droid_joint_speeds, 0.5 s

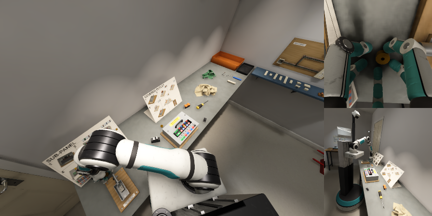R joints -72 58 91 0 31 -90, 237 537 18, 0 0 -100, -95 30 0, 42, tips 0 -30 146, 27 -9 147, 17 24 146, -17 23 147, -28 -9 147. Torso joints 830. Base. Camera 15 173 921, 62 -15 -77, -23 -97 0

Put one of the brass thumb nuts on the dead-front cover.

[0.00, 0.00, -0.01, 0.00, 0.01, 0.03, 0.89, 0.000, 0.027, 0.000, -0.019, 0.006, 0.001, -0.013, -0.019, 0.000, 0.017, -0.022, 0.000, 0.026, 0.009, 0.001, 0.000, 0.000, 0.000, 0.000]
